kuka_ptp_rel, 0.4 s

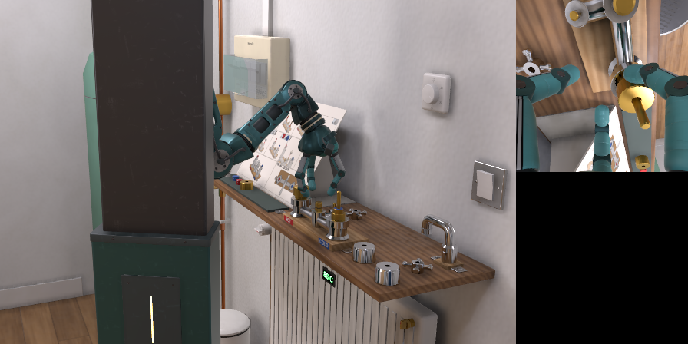R joints 49 6 120 -31 -98 -140, 263 -304 1037, 0 1 -100, 20 98 1, 55, tips 0 -36 152, 31 18 152, -31 18 152. Torso joints 843. Base. Camera -1248 -334 1458, 96 11 -24, 12 -99 0

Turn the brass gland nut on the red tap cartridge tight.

PTP_REL {A1 -5.60, A2 -3.58, A3 3.99, A4 -2.47, A5 -3.21, A6 3.53}
GRIP(54.2)
SET_index({index_x -1.1, index_y -1.3, index_z -0.5})
SET_middle({middle_x -2.0, middle_y 1.2, middle_z 0.5})
SET_base({forward -0.5, left 0.0, turn_left -0.03})
